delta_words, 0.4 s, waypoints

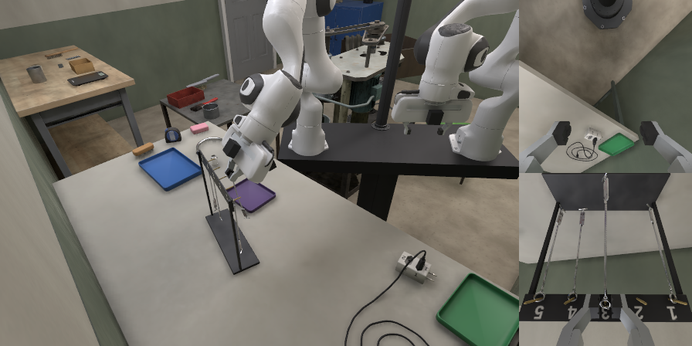R -103 462 634, -59 76 -28, 44 0 -90, 13. L 467 462 803, 0 100 0, 99 0 -15, 80. Camera 696, -4 59 81, 100 6 0

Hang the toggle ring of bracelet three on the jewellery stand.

R left 15 down 4 near 7 tipaway 0 close 3 L right 0
